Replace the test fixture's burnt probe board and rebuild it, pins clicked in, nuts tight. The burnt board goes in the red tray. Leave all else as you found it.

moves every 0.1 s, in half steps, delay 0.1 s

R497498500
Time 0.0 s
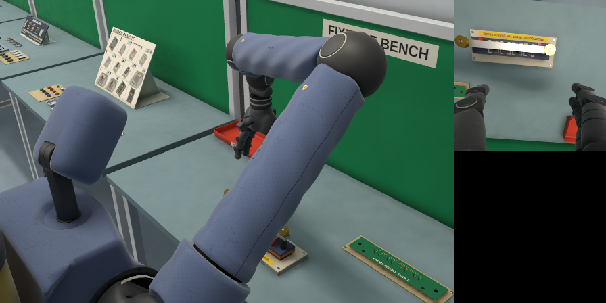C529 R517687564500600500438500578152t500408677i515590678m485590678e549579460

B500503499
B501510498
B501519496
B502529493
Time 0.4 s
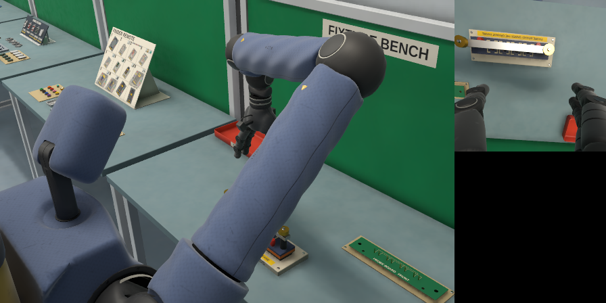C529 R516687566499600500438499579152t500408677i515590678m485590678e547579463

B503539491
B504547489
B504554488
B504560487
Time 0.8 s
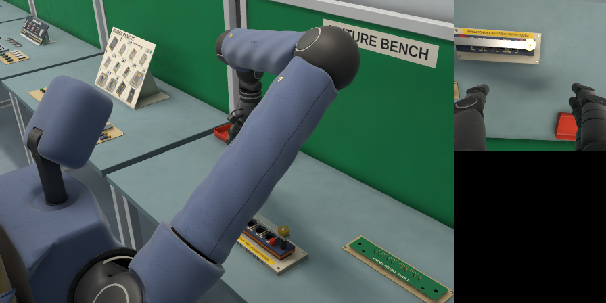C529 R510687577499600500441500580152t500408677i515590678m485590678e540579471

B505565486
B505567485
B505568484
B505568484
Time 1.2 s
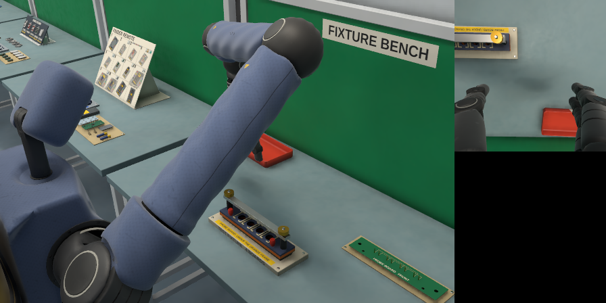C529 R501687596499600500444500583152t500408677i515590678m485590678e527579488

B506568485
B505564486
B504559487
B504553488
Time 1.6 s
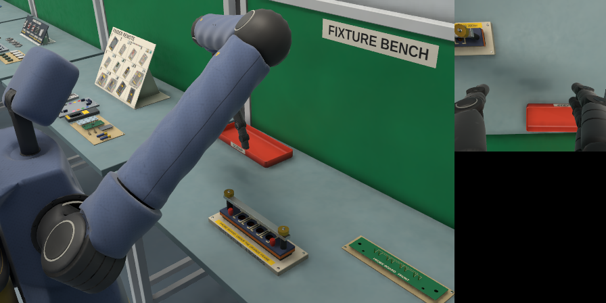C529 R492687618499600500448500586152t500408677i515590678m485590678e511579510

B504546490
B503537492
B502528494
B501519495
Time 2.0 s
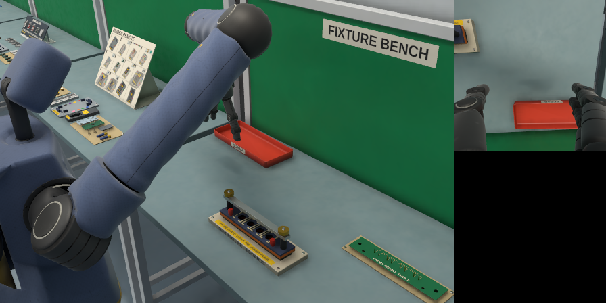C529 R488687629500600500450500587152t500408677i515590678m485590678e505579520

B501509498
hold
hold
hold
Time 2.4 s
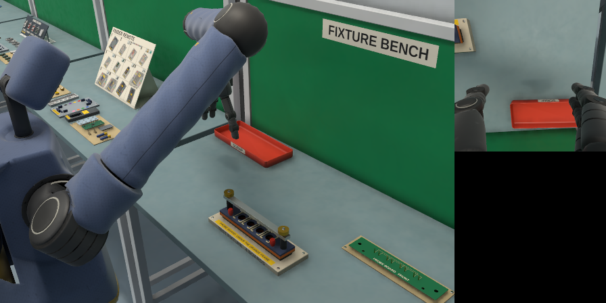C529 R487687631499600500451500587152t500408677i515590678m485590678e503579523

hold
hold
hold
hold
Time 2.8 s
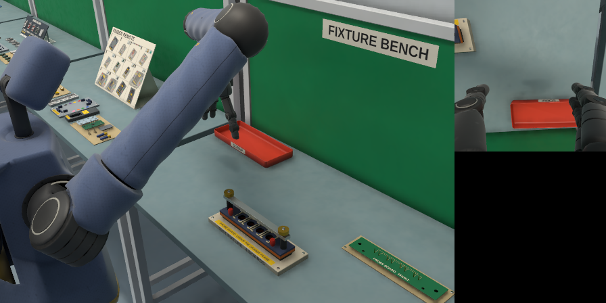C529 R487687631499600500451500587152t500408677i515590678m485590678e503579523

hold
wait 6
R499498488500506500500t500506500i500494500m500494500e502498493
R499500473500514500500t500512500i500488500m500488500e503488478
R501502449500518500500t500511500i500489500m500489500e508482454
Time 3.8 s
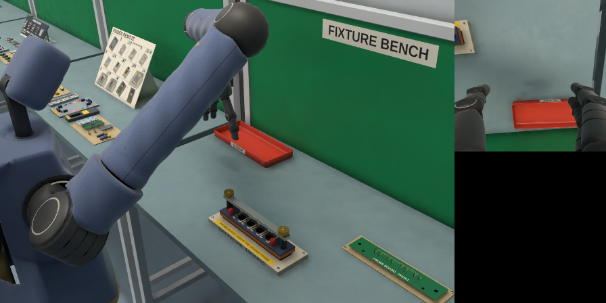C529 R487687628499600500455500589146t500415677i515583679m485583679e503577521

R503504425500520500500t500509499i500490499m500490499e522488436
R504504406500520500500t500507499i500490499m500489499e537500419
R506504395500522500500t500506500i500489500m500489500e541506409
R505506391498522501500t500506500i500488500m500488500e539508405
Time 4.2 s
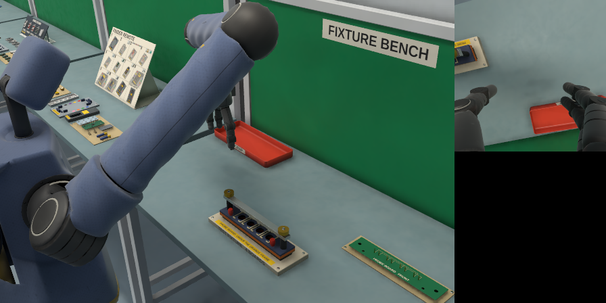C529 R489688609500600501470499595121t500426677i515570678m485569678e510576503

R505506391498522501500t500507500i500488500m500488500e536510405
R505506391497522500500t500508500i500488500m500488500e532512403
R505508391497524500500t500508500i500488500m500488500e526512402
R505506391498524501500t500509500i500488500m500488499e522514400
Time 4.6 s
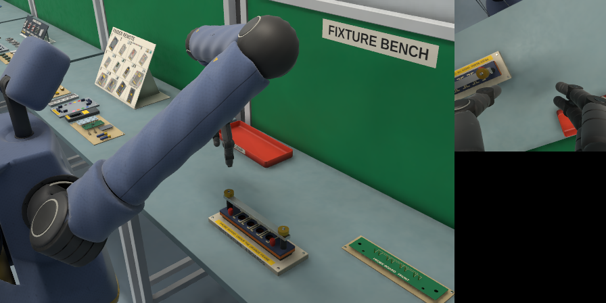C529 R490690585500600501486499599098t500434677i515555678m485555678e516577481

R505506394498522501500t500509500i500488495m500488494e520514400
R506506402497520500500t500509500i500488489m500488488e514516409
R504504416497520500500t500509500i500487483m500487484e508514421
R501502442497518500500t500510499i500489487m500489488
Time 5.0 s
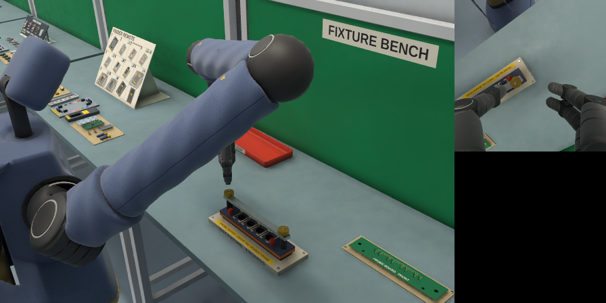C529 R492692566500600501500499600073t500444677i515540670m485540669e519579465

R499500466498516501500t500512492i500491493m500491494
R499500486t500512487i500497498m500497498
Rt500512484i500497500m500497500
Rt500511489i500498500
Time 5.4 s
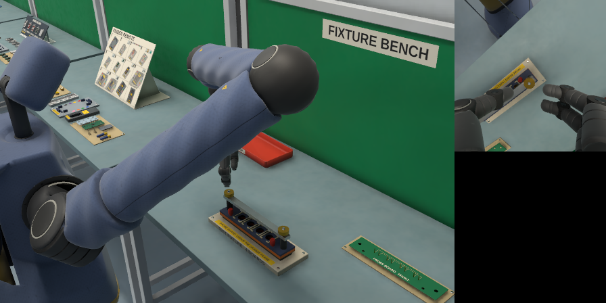C529 R492692559500600501509500600048t500460667i515530660m485530660e519581456

R497496502499500498500t500507497i500499500m500499500
Rt500503503i500494498m500494498
Rt500494504i500499500m500500499
R497498500t500499498m500501500
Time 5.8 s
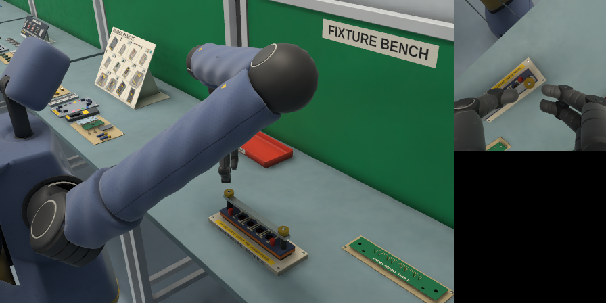C529 R492692559500600500509500600036t500468662i515527659m485526659e519581456

R497500500500502500500t500505496i500501501m500501501
R497508500500510500500t500513494i500495499m500495499
R497520500500520500500t500499499i500498500m500498500
R496540498500528500500t500500499
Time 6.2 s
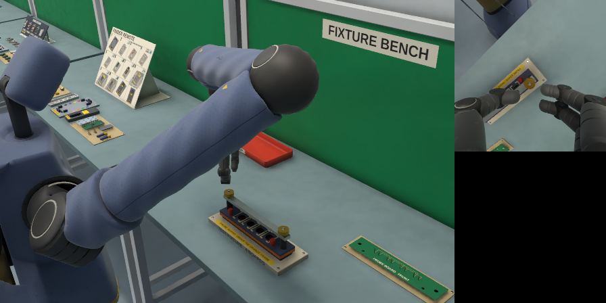C529 R492694559500600500515500599029t500473658i515525660m485525659e520582456

R495556496500532500500t500507497i500494497m500494498e523532510
R493556498500532500500t500503501i500501501m500500501
R494546499500532500500t500504499i500497499m500497499
R496534501502528499500t500497502i500503501m500503501
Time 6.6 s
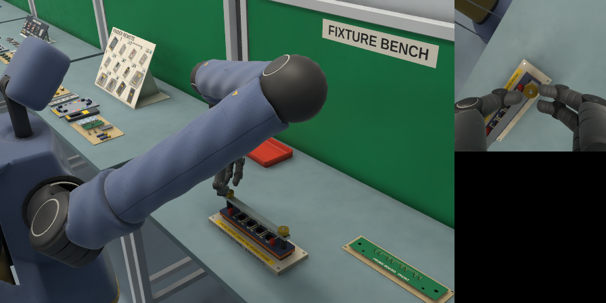C529 R491706558500600500540501592025t500475657i515523659m485523659e525589460

R497524500502524499500
R497510500499514498500i500503501
R497502500499506498500
hold
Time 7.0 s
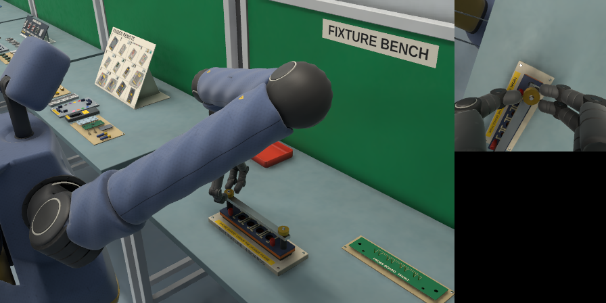C529 R491710558500600499551500586029t500473658i515525660m485525660e526591462

hold
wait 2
R497496502
R495494504
hold
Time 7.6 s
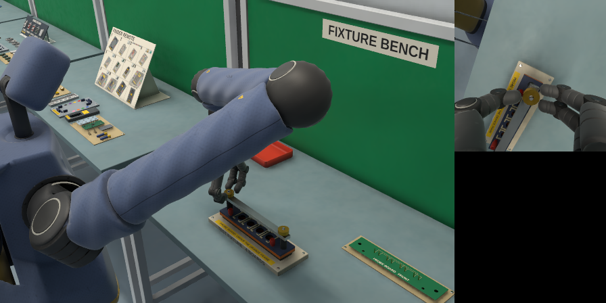C529 R491710558501600500551500586030t500473658i515525660m485525660e526591462

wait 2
Rt500506500i500495500m500496500
hold
Ri500495500m500496500
Rt500498500i500495500m500496500
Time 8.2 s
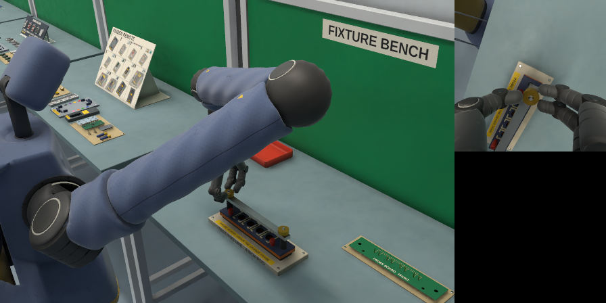C529 R491709558501600500551500586022t500477659i515521660m485522660e526591462

Rt500498500i500501500m500500501
Rt500504498i500497499m500497499
Rt500509496i500495497m500494497
Rt500505497i500497498m500496498
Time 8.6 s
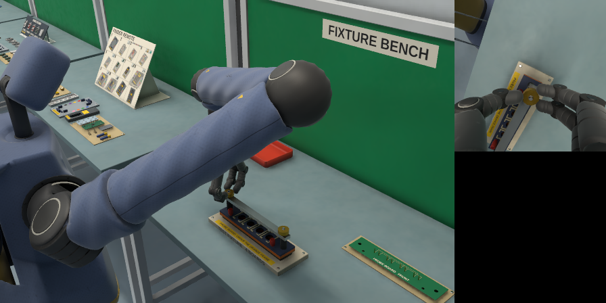C529 R491709558501600500551500586019t500478658i515518659m485521660e526591462

R497498500500486500500t500504498i500498499m500496498
R497498500500462500500t500505497i500497498m500495497e498498494
R497498500500438500500t500507497i500495498m500494497
R497498500498418501500e496496495
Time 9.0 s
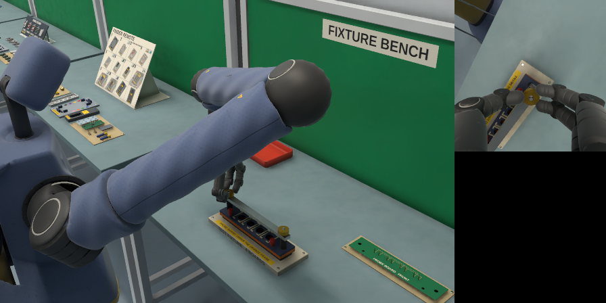C529 R491710558501600500534500594018t500478658i515518659m485521660e526590461

R497498500498406501500t500510496i500492497m500490496
R497498500500402500500t500511495i500491497m500489496e496494498
R498498501500402500500t500512494i500491496m500488495
R498500501499404498500e496494501
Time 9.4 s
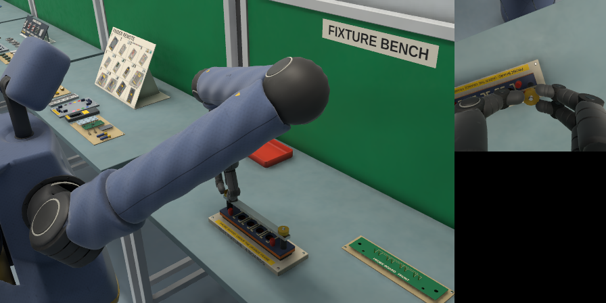C529 R491709558500600500457500590017t500479658i515517659m485520660e525588461

R498500501499404498500
R498500501497402500500e496494501
R498500501497404500500
R498500501499404498500e497492502
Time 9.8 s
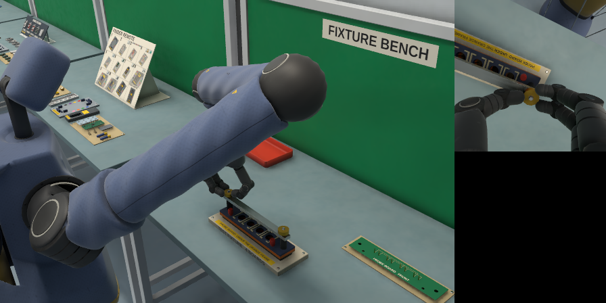C529 R492709558500600500412500548017t500479658i515517659m485520660e524587461

R498502501500404500500
R497502502499404498500e495494504
R497502502499402498500
R497502502499404498500e494492505
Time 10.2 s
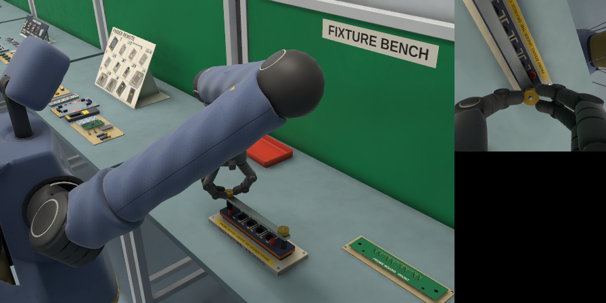C529 R492709558500600500405500469017t500479658i515517659m485520660e522585461

R497502502499404498500
R497502502499404498500e495492504
R497502502500404500500
R495502504500404500500e497494502
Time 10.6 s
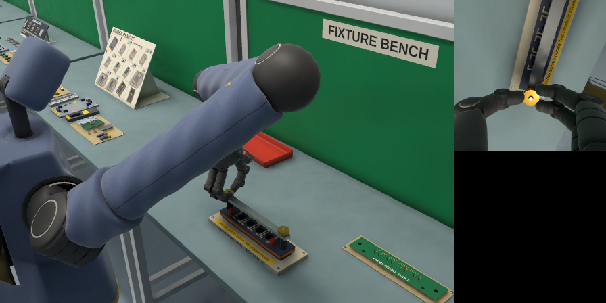C529 R492709559500600500449499414018t500479658i515517659m485520660e521583462

R495502504500402500500
R494502502502402499500e494494502
R494504502502404499500
R494504502500404500500e496496501
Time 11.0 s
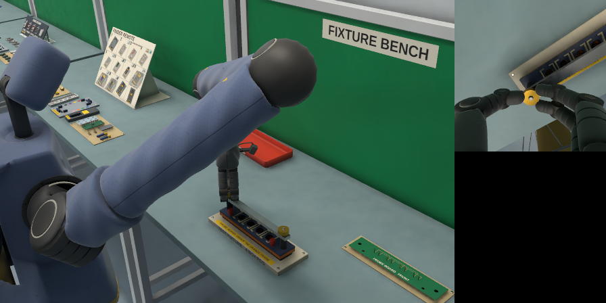C529 R492709559500600500510500400018t500479658i515518659m485520660e520581462

R494504502500402500500
R494504502500402500500e497496500
R494504499500404500500
R494504499500404500500e498496497
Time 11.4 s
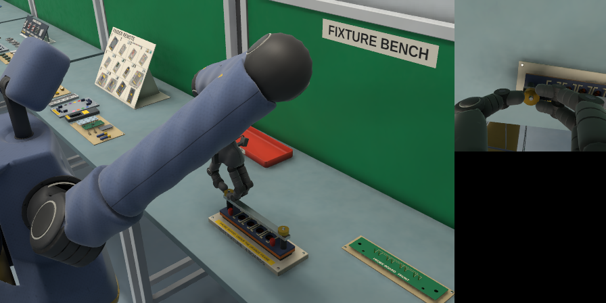C529 R492709559500600499579499439018t500479658i515518659m485520660e517578464

R494504499501404502500
R494504499501402502500e498496494
R494504499501404502500
R494506499500416500500
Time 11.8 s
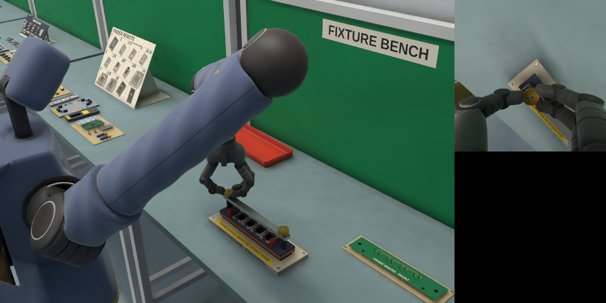C529 R491709559501600500600499497018t500479658i515518659m485520660e516576463

R496506498498434501500e500500500
R497506500498462501500
hold
R497506500501498502500t500511496i500490496
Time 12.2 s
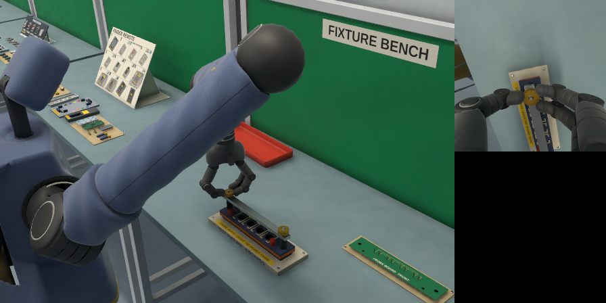C529 R491709559501600500593499537018t500479657i515518659m485520660e515575464

hold
hold
R498498501500500500500
hold
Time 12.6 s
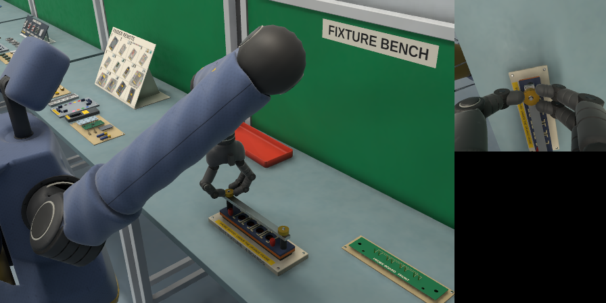C529 R491709559501600500593499538018t500479658i515517659m485520660e515575463

hold
hold
R497498500500500500500
hold
hold
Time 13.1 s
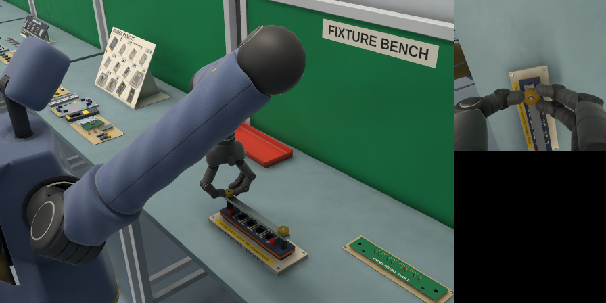C529 R491709559501600501592499538017t500479658i515517660m485520660e515575463

R498498501
hold
R498500501500502500500t500506497i500495497m500494497
R497504500498506501500t500501500i500499500m500499500
R497506500498512501500t500499500i500502500m500502500
R497506500498516501500t500497500i500503500m500503500
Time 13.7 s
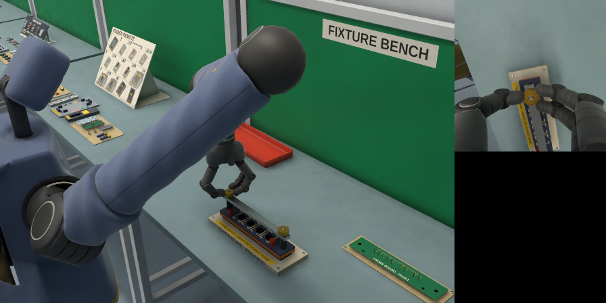C529 R491709559501600501593499536018t500479658i515518659m485521660e515575463

R497504500498528501500t500496500i500504500m500504500
R497498502500544500500
R497494502500564500500t500499500i500502500m500501500e505506496
R497494502500582500500i500503500
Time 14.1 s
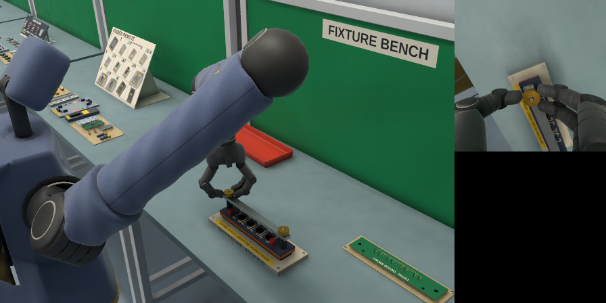C529 R491710559500600500600500510026t500475658i515522660m485524660e516577463

R498496501502592499500i500502500e506510495
R498500501502594499500
R498500501500594500500
R498498501500594500500e509512498
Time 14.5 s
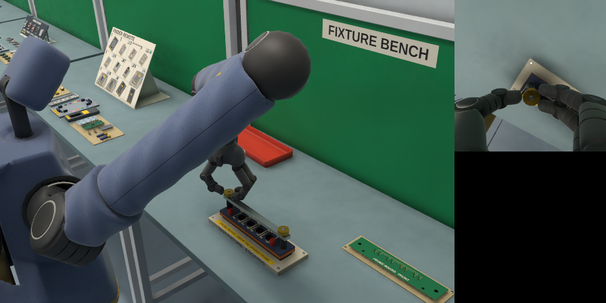C529 R491710559500600500583500445027t500475658i515524660m485524660e518579463

R498496501499594498500
R498496501499594498500e509510498
R498498501500596500500
R500500500502596499500e510514493
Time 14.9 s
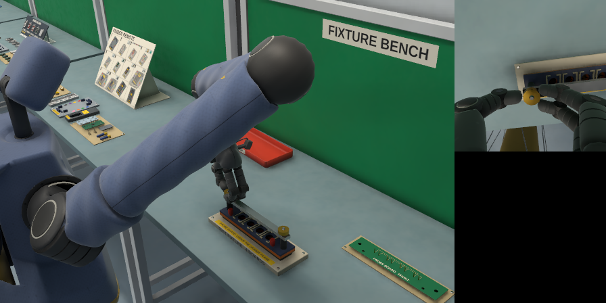C529 R491710559500600499528499404027t500475658i515524660m485524660e520581463

R500500500502594499500
R497498500500594500500e508510497
R497498500500594500500
R497498500500594500500
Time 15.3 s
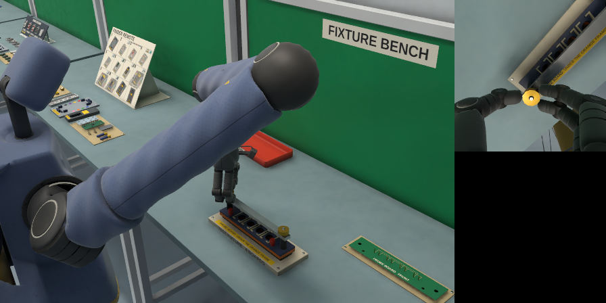C529 R492710559500600500458500409027t500475658i515524660m485524660e521583462

R497498500500596500500e508512494
R497498500500594500500
R497496500500594500500e506512498
R497498500500594500500
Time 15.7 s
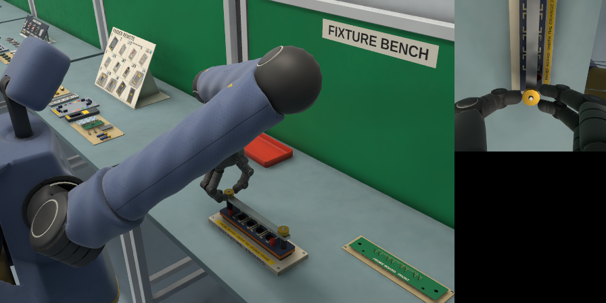C529 R492710559500600500409500458027t500475658i515524660m485524660e522585462

R497498500500594500500e508512497
R497498500499594498500
R497496500499596498500e508510497
R494498499502594499500
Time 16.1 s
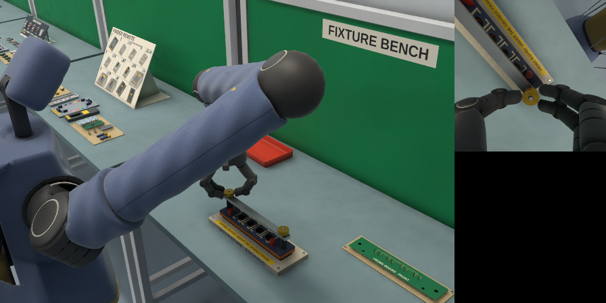C529 R492710558500600499402500519027t500475658i515524660m485524660e523586462

R496498498502594499500e508512494
R497498500500594500500
R497498502500596500500e506510498
R496500501500594500500
